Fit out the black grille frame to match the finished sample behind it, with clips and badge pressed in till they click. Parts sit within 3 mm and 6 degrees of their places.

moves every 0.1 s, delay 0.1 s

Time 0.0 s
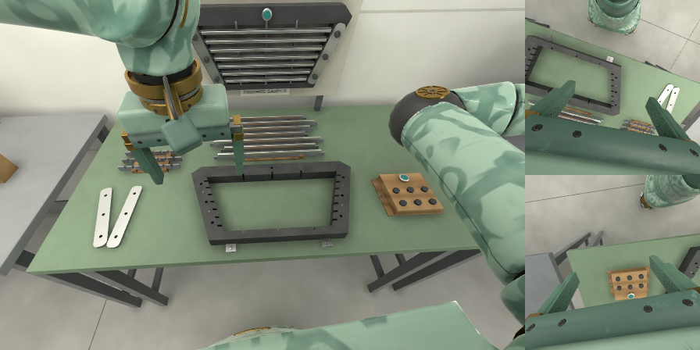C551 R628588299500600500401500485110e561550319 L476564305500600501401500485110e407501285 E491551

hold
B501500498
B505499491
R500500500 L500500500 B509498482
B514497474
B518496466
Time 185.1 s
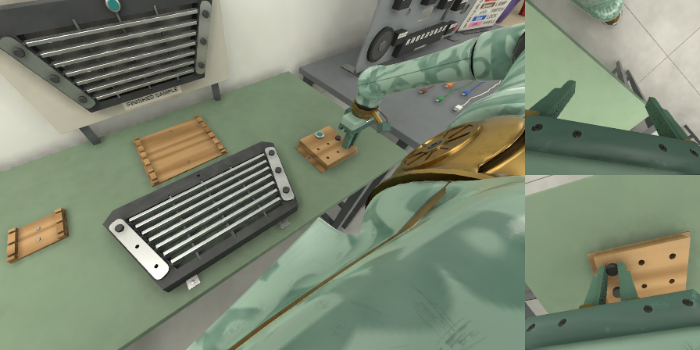C553 R572628380500600501415501448018e600530328 L395606225499600502454501411109e388544152 E456553

R500479499
R500473499
R491473494
R473477484
R460485476
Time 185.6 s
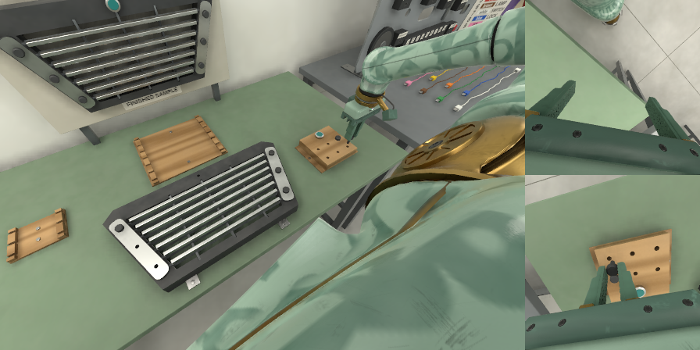C553 R569616378500600501415501448018e601524325 L395606225499600502454501411109e388544152 E456553

R453493472
R451498470
R451500470
R451500471
R451500470
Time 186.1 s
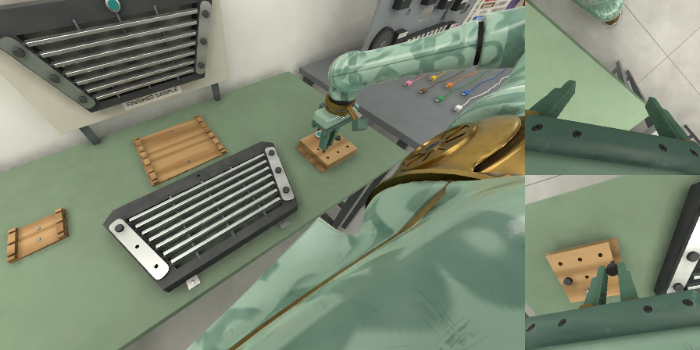C553 R542613362501600501415501448018e599529329 L395606225499600501454501411109e388544152 E456553

R451500471
R451500471
R451500471e474550516
R450500470
R450499471
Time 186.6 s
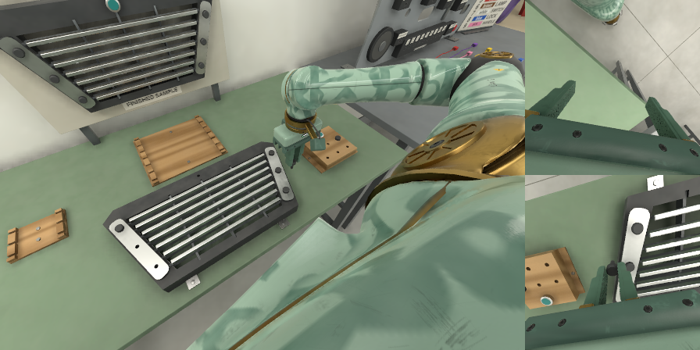C553 R516614348501600500415501448018e587553337 L395606225499600502454501411109e388544152 E456553

R451500470
R451500471
R451500470500500501500
R451500470
R451500470
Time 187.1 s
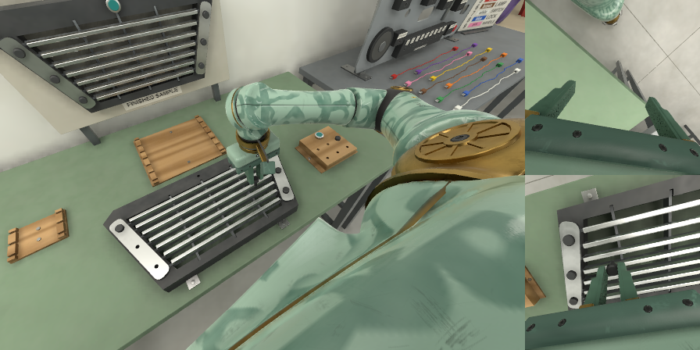C553 R492614334501600500415501447018e566567343 L395606225499600501454501411109e388544152 E456553

R451500471e441513502
R451500471e442511498
R451500470e442508494
R451499470e443504490
R451499470e445503486
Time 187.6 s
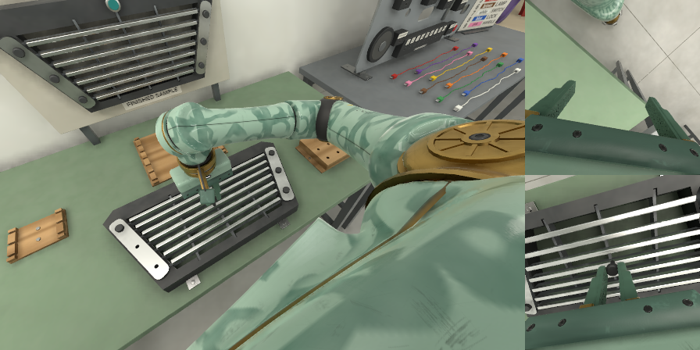C553 R464614317501600500415501447018e530573343 L395606225499600501454501411109e388544152 E456553

R451500470e447502482
R451500470e448502478
R450499471e450501474
R453501472e455501471
R459503475e463501471
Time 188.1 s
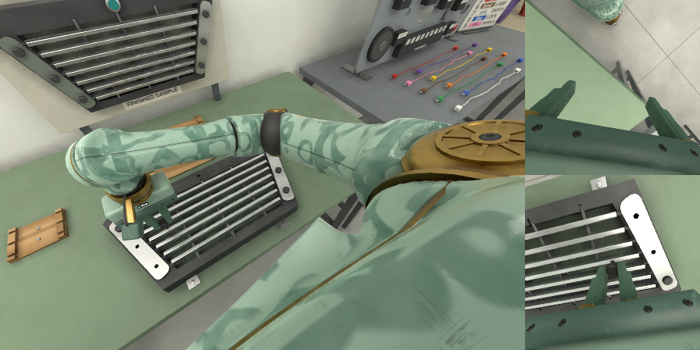C553 R441614304502600500415501447018e507573334 L395606225499600501454501411109e388544152 E456553

R467506480500500500500e470502474
R474508485501500499500e476502477
R483507491e484501483
R493503496500500500500e494501492
hold
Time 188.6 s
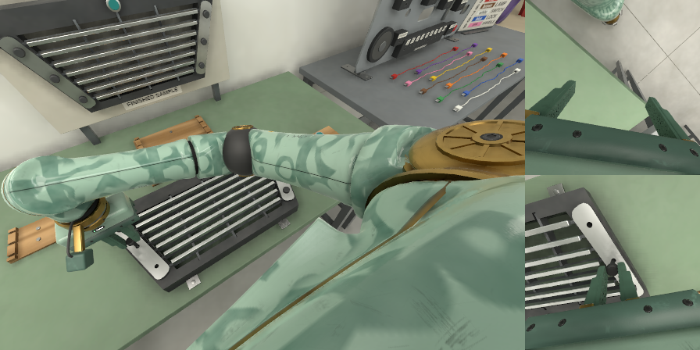C553 R427617295503600502415504447018e492573321 L395606225499600502454501411109e388544152 E456553

hold
hold
hold
hold
R500502500499500501500
R499504501499500502500
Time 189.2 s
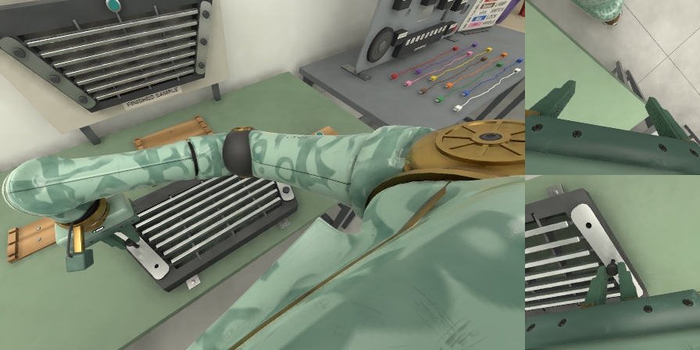C553 R427617295503600501415503447018e492573321 L395606225499600502454501411109e388544152 E456553

R499505501499501502500
R500505500
R501505499
R501506499
R500506500
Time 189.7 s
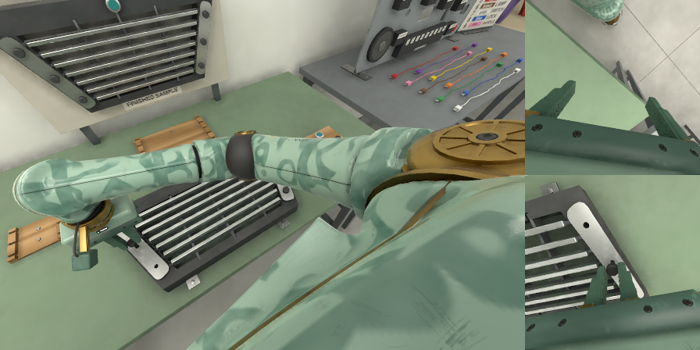C553 R426620296501600500415501448018e493576321 L395606225499600502454501411109e388544152 E456553

R500506500
R500505500
R500507499
R500505500
R500505499
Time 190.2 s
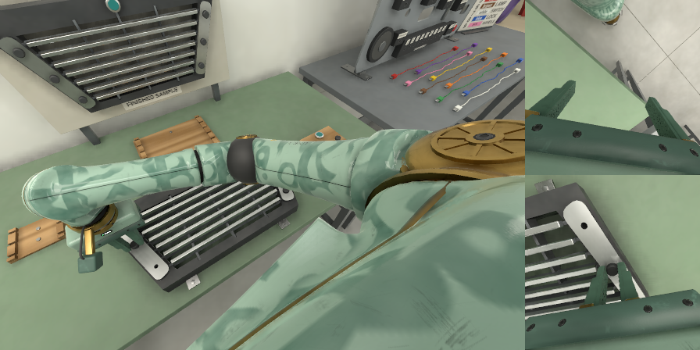C553 R427623296501600500415501448018e494578320 L395606225499600502454501411109e388544152 E456553

R500504500
R500504500
R500504500
R500505500
R500507500
R500508500
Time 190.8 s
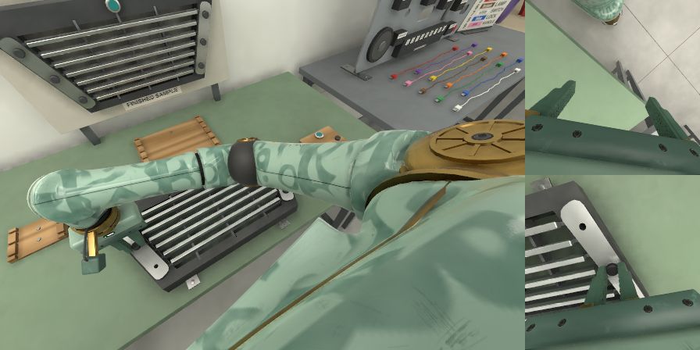C553 R426625296501600500415501448018e494578319 L395606225499600502454501411109e388544152 E456553

R500509500
R499500500
hold
hold
hold
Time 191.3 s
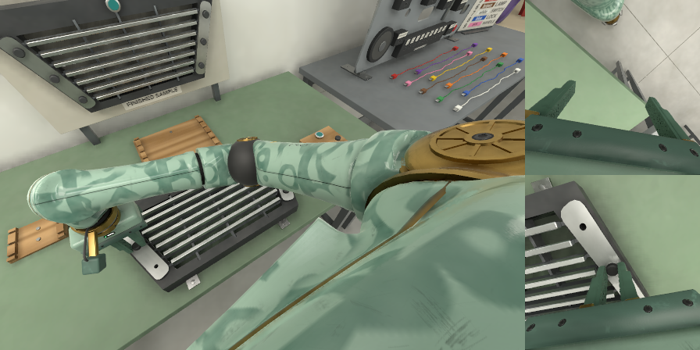C553 R427625296502600500415501448018e494578319 L395606225499600502454501411109e388544152 E456553

hold
hold
R499498500
hold
R499497500
hold
hold
R500500500
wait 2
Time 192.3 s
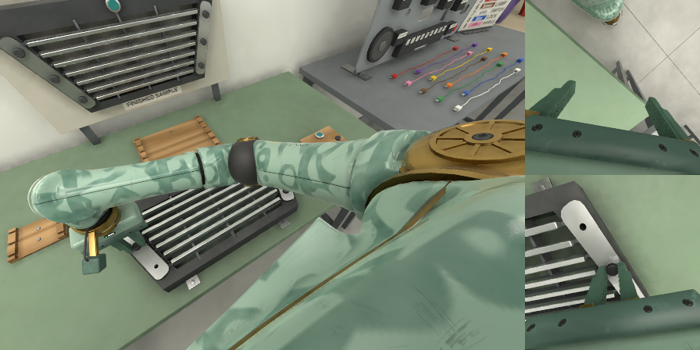C553 R427625296501600500415501448018e494578319 L395606225499600502454501411109e388544152 E456553

hold
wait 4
R500500500500500500510
R500500500500500500506
hold
hold
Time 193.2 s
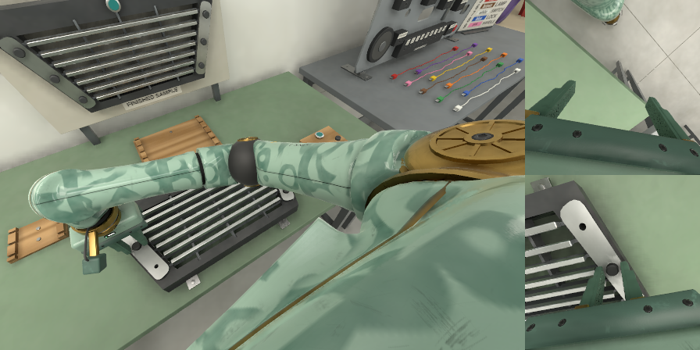C553 R427625296501600500415501448024e494578319 L395606225499600502454501411109e388544152 E456553

R501497500
R500490500
R503484502
R516483510
R531486520
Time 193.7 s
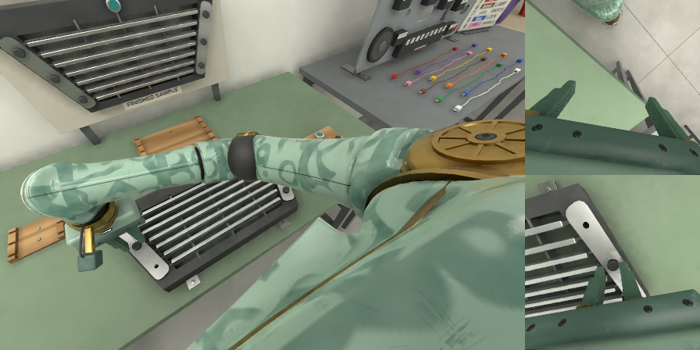C553 R428620296501600500415501448024e494576321 L395606225499600502454501411109e388544152 E456553

R542492528e537499531
R547497531500500499508e544502530
R548500532e548502527
R549501533e550500525
R548500532e552499521
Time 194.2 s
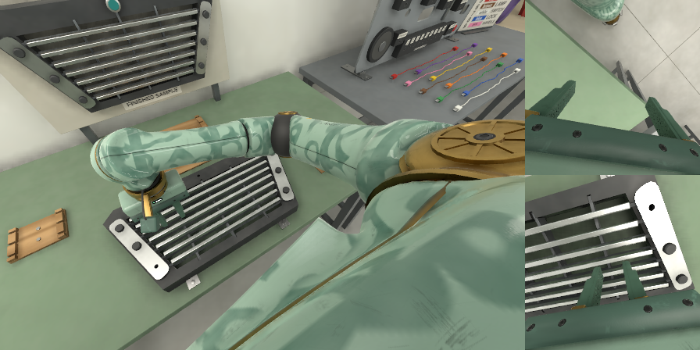C553 R449618311500600500415500448032e513576336 L395606225499600502454501411109e388544152 E456553

R549500533e553498517
R548500532e554496513
R548500532e555495509
R548500532
R548500533
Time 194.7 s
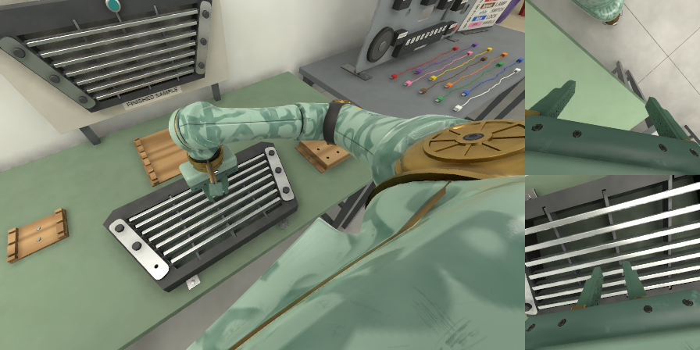C553 R474617328501600500415500448032e541575343 L395606225499600502454501411109e388544152 E456553

R548500533
R548500532
R547500531e551485492
R548500532501500500500
R547500532
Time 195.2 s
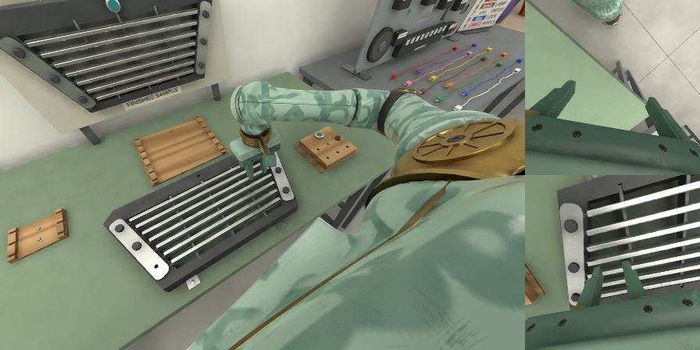C553 R499617344500600500415500448032e568568342 L395606225499600502454501411109e388544152 E456553

R548500533
R547500532
R547499532
R547499532
R547500532
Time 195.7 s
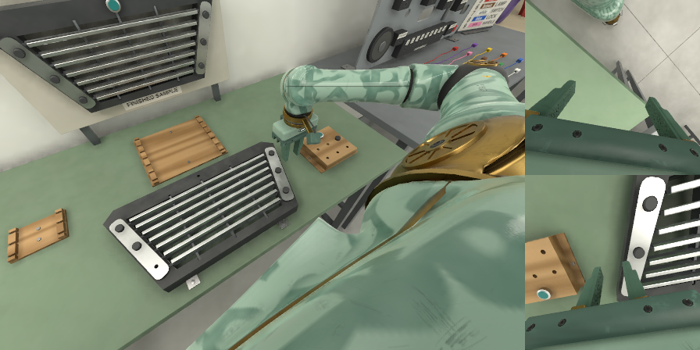C553 R523617361500600501415500448032e589552336 L395606225499600502454501411109e388544152 E456553

R547500532
R547500532
R547499532
R547500532
R546501532
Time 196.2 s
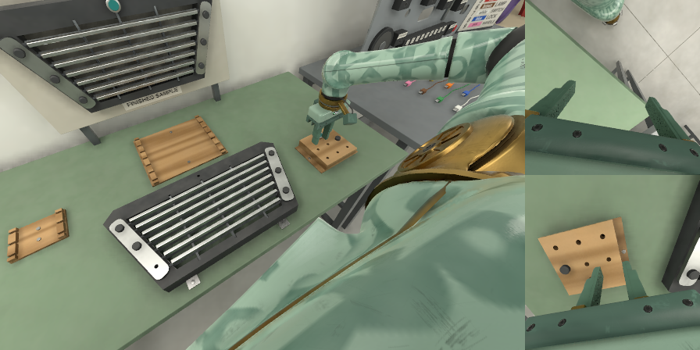C553 R548617377500600501415500448032e597536331 L395606225499600502454501411109e388544152 E456553

R543504530
R534509523501500498500
R524511515501500497500
R512508507
R504502502501500499500
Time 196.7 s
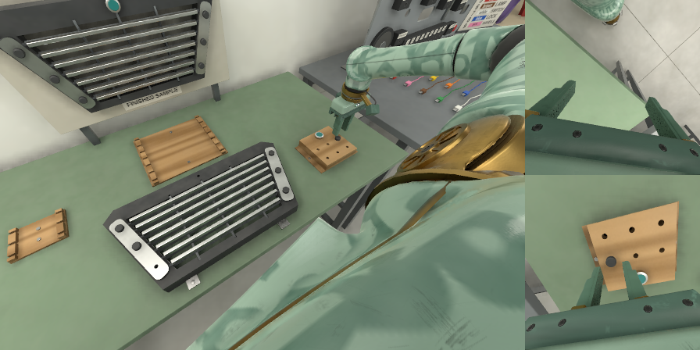C553 R566621389502600501415502448032e597535331 L395606225499600502454501411109e388544152 E456553

hold
hold
hold
R500501500
R499506499499499501500
R499512499498499502500
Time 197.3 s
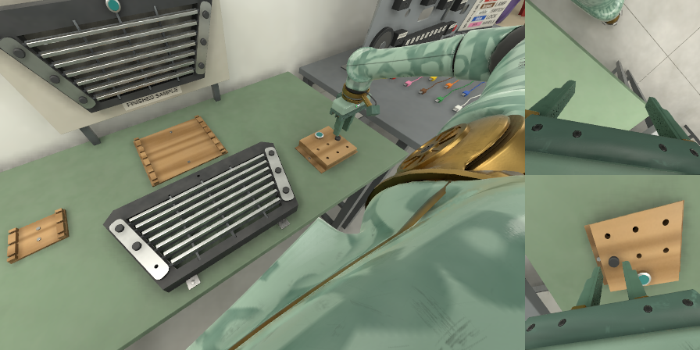C553 R566621389502600502415503448032e597535331 L395606225499600502454501411109e388544152 E456553

R499515499499500502500
R500515500
R500510500
hold
R500501500
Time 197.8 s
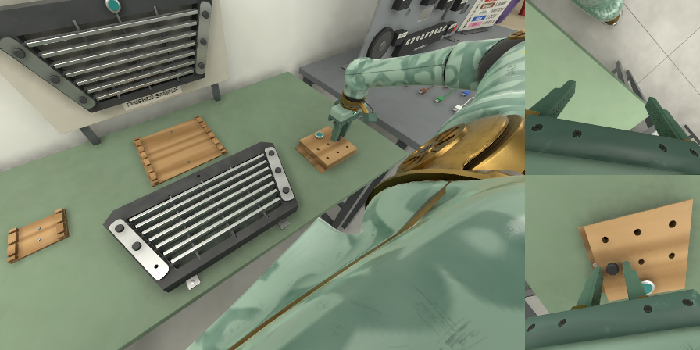C553 R566628389500600501415500448032e596539332 L395606225499600502454501411109e388544152 E456553

R500500500500500500468
hold
hold
hold
R500498500
R500491500
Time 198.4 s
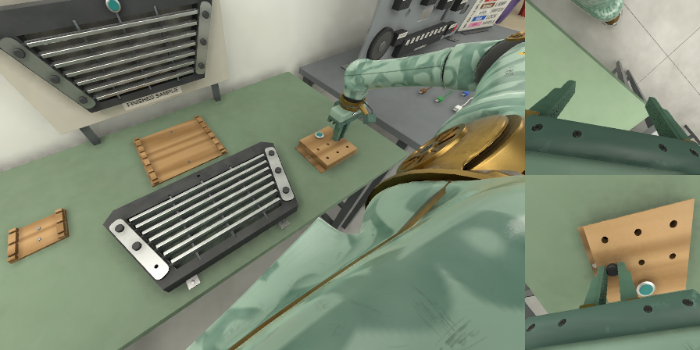C553 R566628389500600501415500448018e596540332 L395606225499600502454501411109e388544152 E456553

R500483499
R500475499
R498472497
R485475487
R471481475
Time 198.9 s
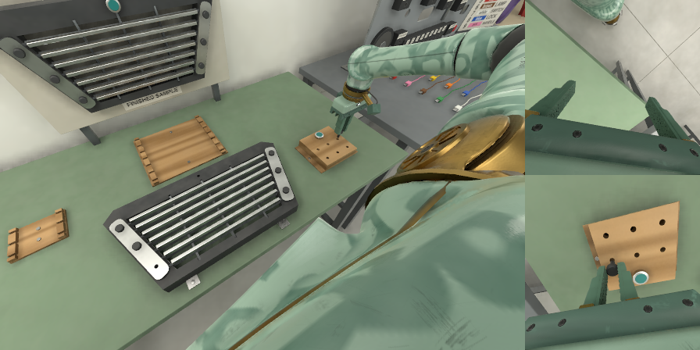C553 R565619389500600501415501448018e597534331 L395606225499600502454501411109e388544152 E456553

R462489467
R458496463
R457500462
R457500463
R457500463
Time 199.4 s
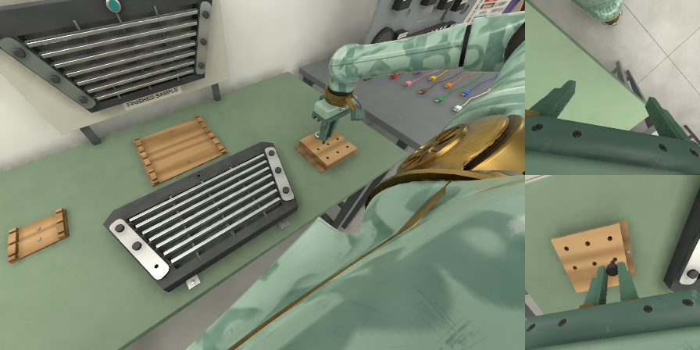C553 R544614371501600501415501448018e597532331 L395606225499600501454501411109e388544152 E456553

R458500463
R457500463
R458499464
R458500464
R457500464
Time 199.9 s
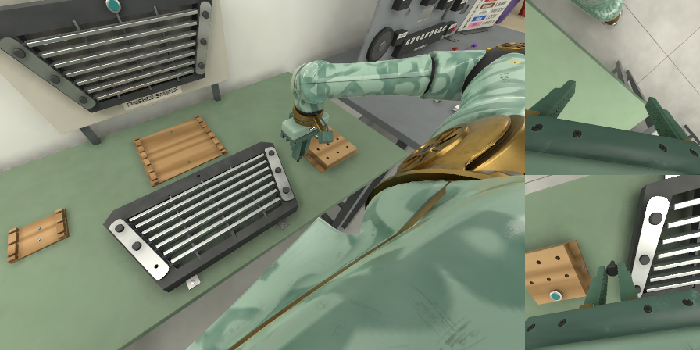C553 R524614355500600500415501448018e593547334 L395606225499600502454501411109e388544152 E456553

R458500464
R457500463
R458500464
R458500464
R458499464
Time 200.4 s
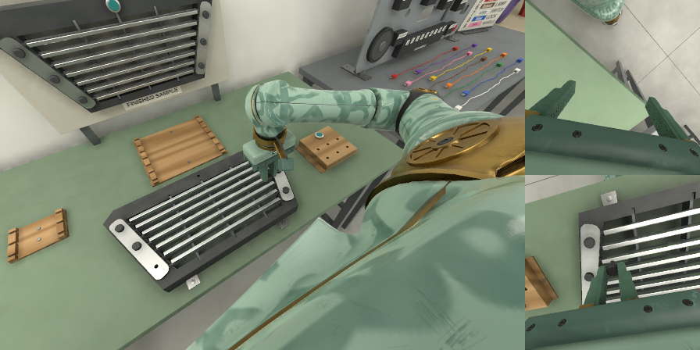C553 R499614334501600500415501447018e568570341 L395606225499600501454501411109e388544152 E456553

R458499463
R458500463
R458500463e444510500
R458500463e444509495
R458500464e445506492
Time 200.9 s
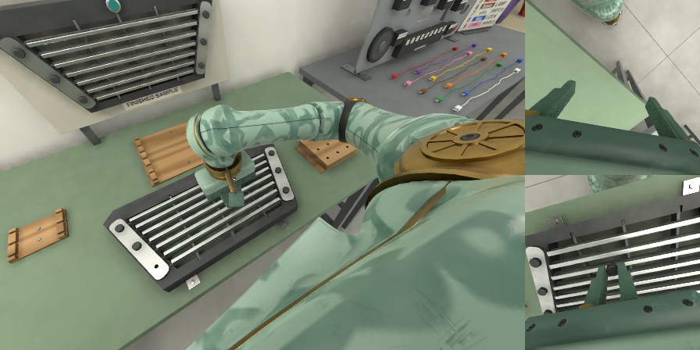C553 R479614317501600500415501447018e544574343 L395606225499600501454501411109e388544152 E456553

R458499463e445504488
R457499463499500501500e446503484
R457499463e449502480
R459500465e453502476
R463502468e460503475
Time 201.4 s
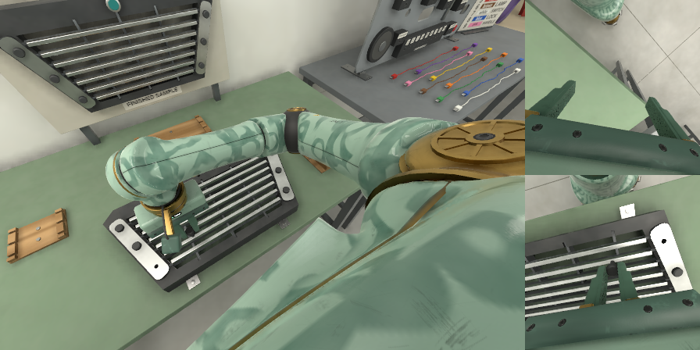C553 R457614298502600500415501447018e515575337 L395606225499600501454501411109e388544152 E456553

R469504473e468504476
R476507479500500500500e475504478
R482507484501500499500e480503481
R490505491501500499500
hold
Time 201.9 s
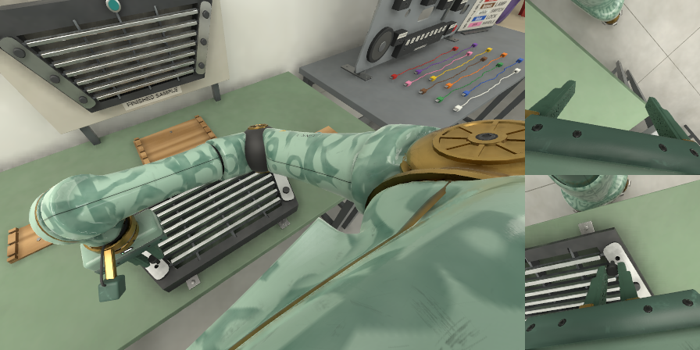C553 R441617285503600502415503447018e497577324 L395606225499600502454501411109e388544152 E456553

hold
hold
hold
hold
R500502500499500501500
R500504500498500502500
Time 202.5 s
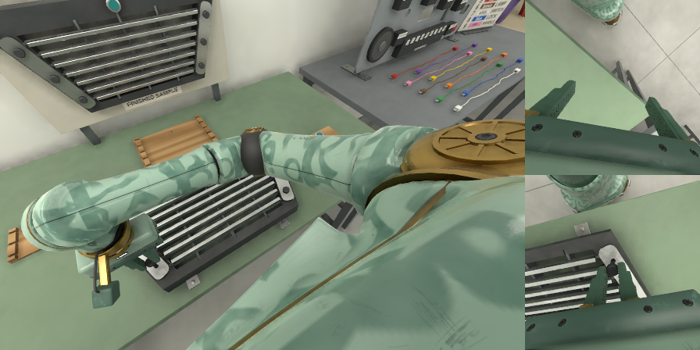C553 R441617285503600501415503447018e498577324 L395606225499600502454501411109e388544152 E456553

R500505500499500502500
R500505500
R500505500
R500506500
R501506500
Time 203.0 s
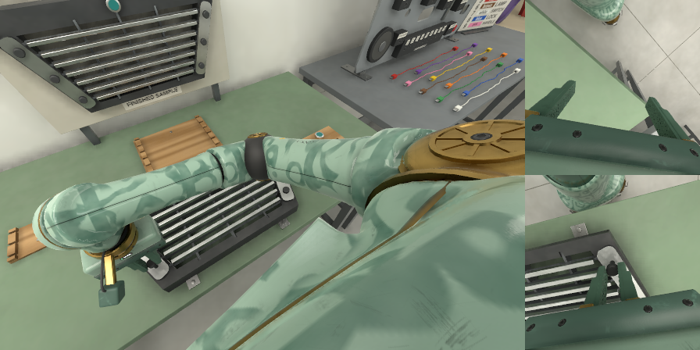C553 R441620285501600500415501447018e500580323 L395606225499600502454501411109e388544152 E456553

R501506500
R500505500
R500505500
R500505499
R500505499
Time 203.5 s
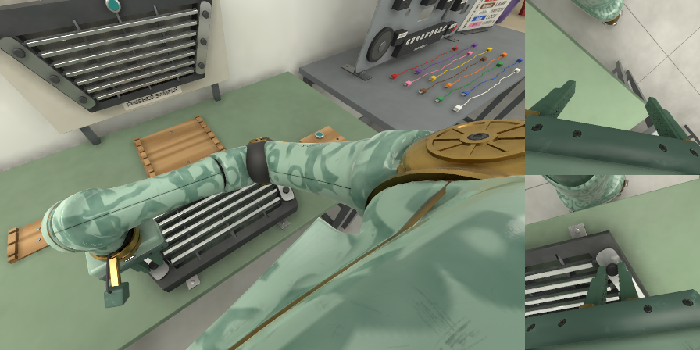C553 R441623285501600500415501447018e500582322 L395606225499600502454501411109e388544152 E456553

R500504500
R500504500
R500504500
R500505500
R500506500
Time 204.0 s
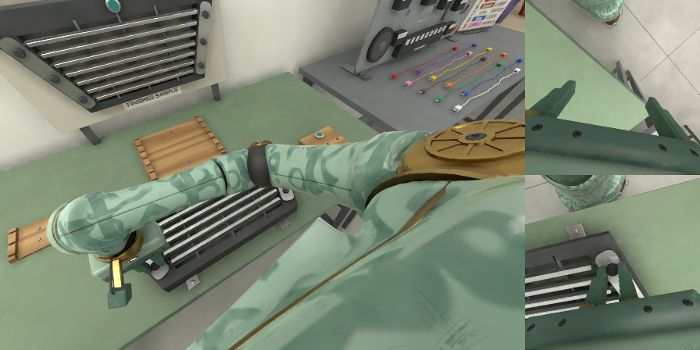C553 R440625285501600500415501447018e501583322 L395606225499600502454501411109e388544152 E456553

R500508500
R500509500e504510495
R499499500
hold
hold
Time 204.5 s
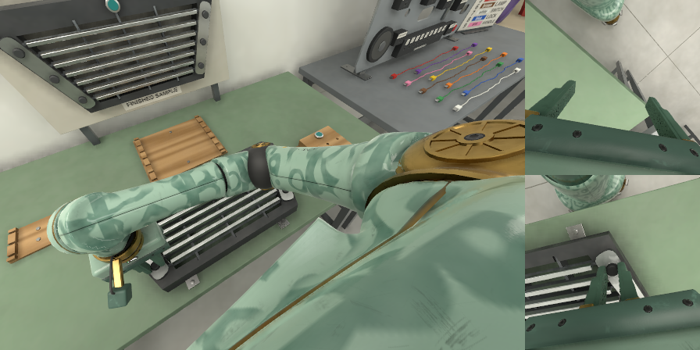C553 R441625285501600500415501447018e501584321 L395606225499600502454501411109e388544152 E456553

hold
hold
hold
R500498500
R500497500
hold
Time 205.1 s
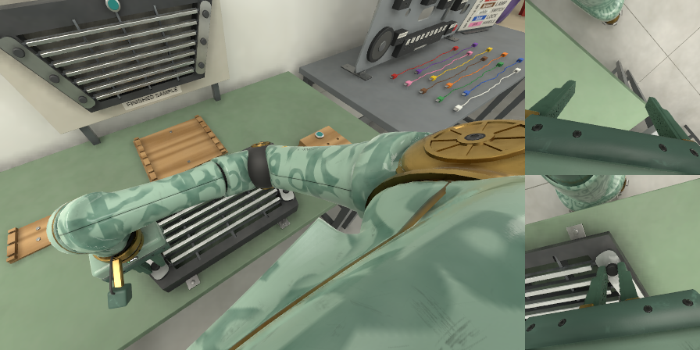C553 R441625285501600500415501447018e501584321 L395606225499600502454501411109e388544152 E456553

hold
R501499500
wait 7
R501499500500500500510
R501499500500500500506
hold
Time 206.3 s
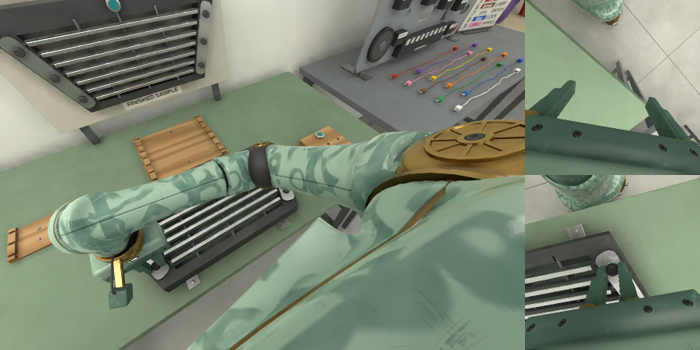C553 R441625285501600500415501447025e501584322 L395606225499600502454501411109e388544152 E456553

R500495500
R500487500
R507482507
R519483519
R530489530e529493527
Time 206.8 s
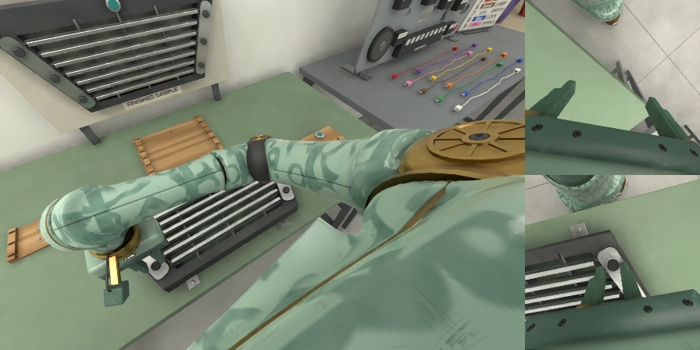C553 R442620286501600500415501447024e501580325 L395606225499600502454501411109e388544152 E456553

R537495536500500499520e540499527
R540499539500500499500e547500525
R540500540e551499522
R541500540e552498518
R542500540e554498515
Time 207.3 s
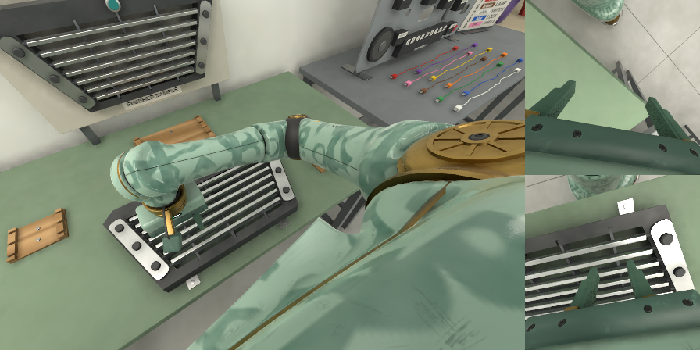C553 R460617303500600500415500447044e522579337 L395606225499600502454501411109e388544152 E456553

R541500540e554496511
R540500540e553494507
R540500540e553493503
R541501540
R540500540
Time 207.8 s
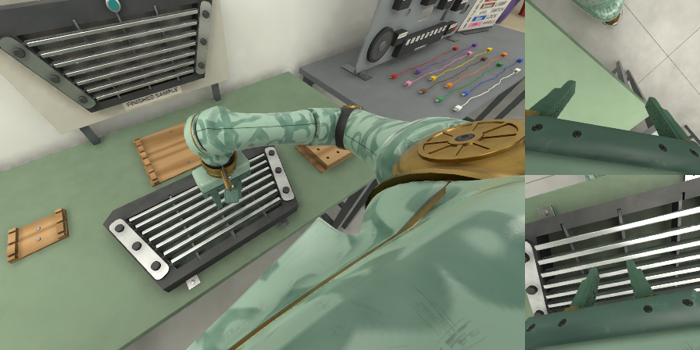C553 R483617326500600500415500447044e555575342 L395606225499600502454501411109e388544152 E456553

R540500540
R540500540e545485494
R541500540e542483492
R540500540e538480492
R539499540e535477492
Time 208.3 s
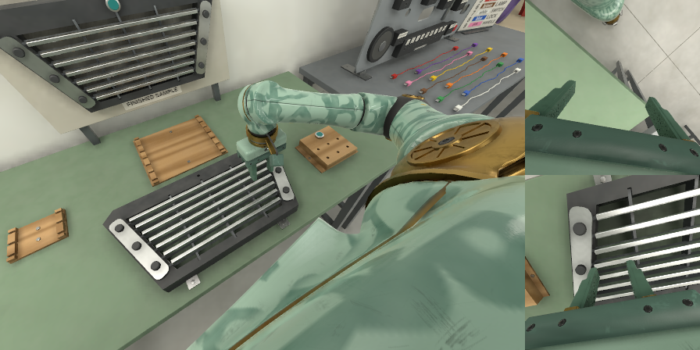C553 R502617345500600499415500447044e574569339 L395606225499600502454501411109e388544152 E456553

R540500540
R540500540
R540500540
R539499539
R540499540
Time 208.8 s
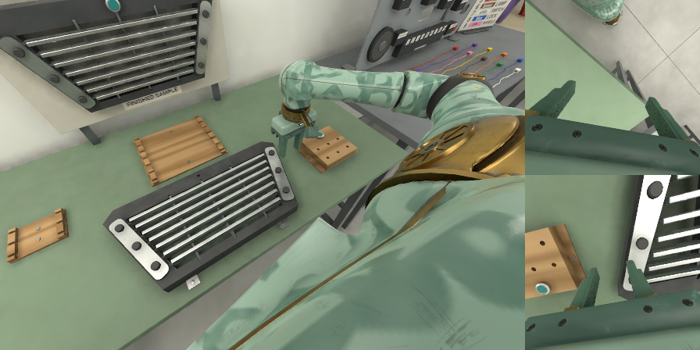C553 R523617365500600499415500447044e588556336 L395606225499600502454501411109e388544152 E456553

R540499540
R539501539
R538503538
R532506532501500499500
R525510524502500498500
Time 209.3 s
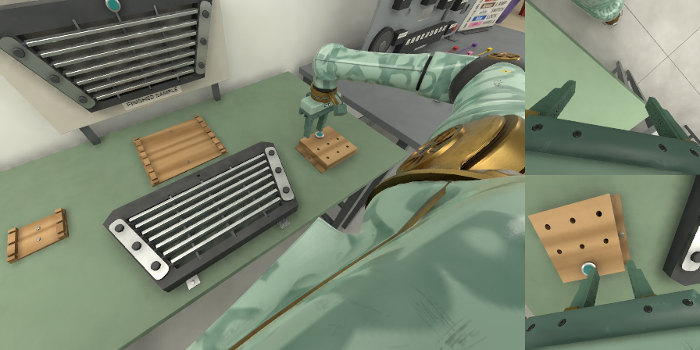C553 R545618387500600500415500448044e592549334 L395606225499600502454501411109e388544152 E456553

R514510514502500497500
R506505505
hold
hold
R500500500
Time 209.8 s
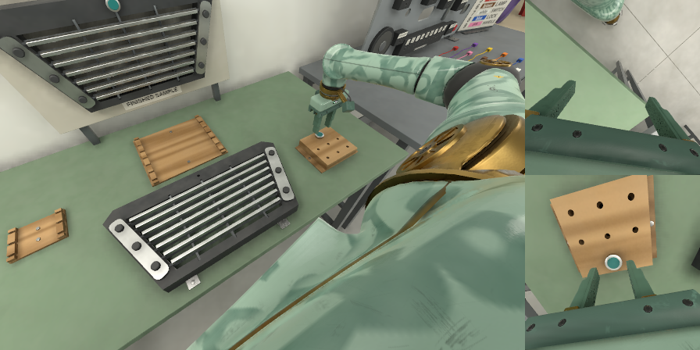C553 R551621392502600501415503447044e592551334 L395606225499600502454501411109e388544152 E456553

hold
R500502500500500501500
R499507499499501502500
R499512499499501502500
R499516500499500502500
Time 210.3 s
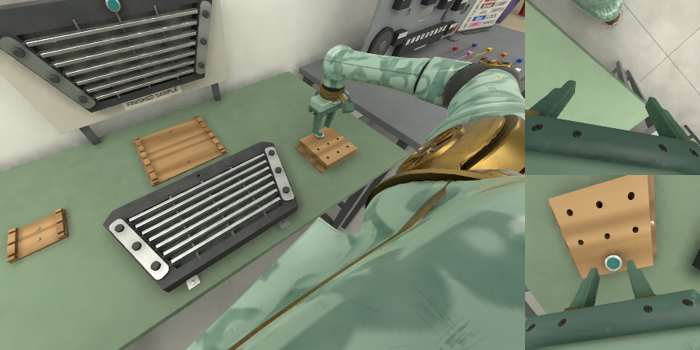C553 R551622392501600501415502448044e591552334 L395606225499600502454501411109e388544152 E456553

R500516500
R500510500
R500503500
hold
R500500500500500500460
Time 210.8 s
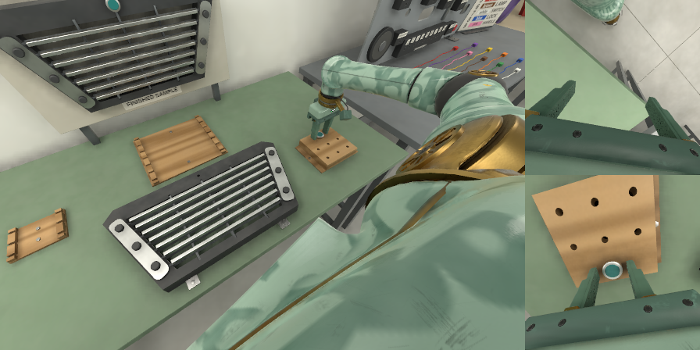C553 R550628392500600500415500448044e590555334 L395606225499600502454501411109e388544152 E456553

R500500500500500500460
R500499500500500500470
hold
hold
R500492499
R500480499
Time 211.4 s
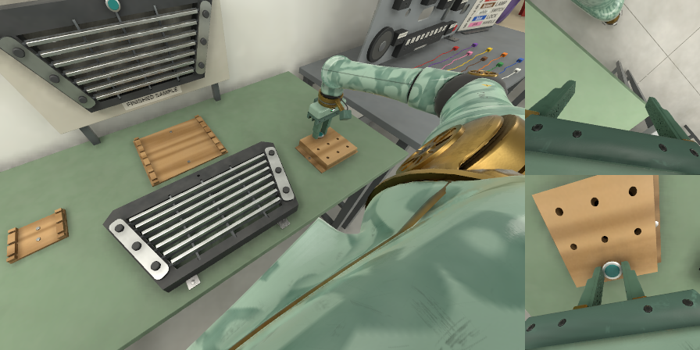C553 R550628392500600500415500448029e590555334 L395606225499600502454501411109e388544152 E456553

R491472495
R475471489
R462479483
R455490480
R451497479
